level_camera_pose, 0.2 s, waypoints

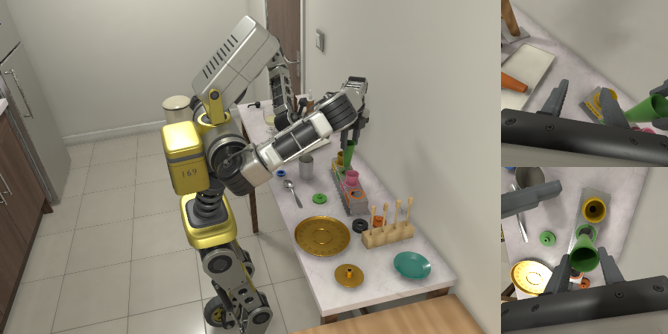R 282 738 1147, -4 100 0, 84 3 54, 42. L 195 744 1236, 62 57 53, 68 -5 -74, 50. Base. Camera 923, -5 58 82, 100 8 0
R570684537496600500584503554042 L549686559562557553568495426050 B500500500

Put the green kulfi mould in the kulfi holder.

R571688537500600500585500552038 L550687565554563556577490437050
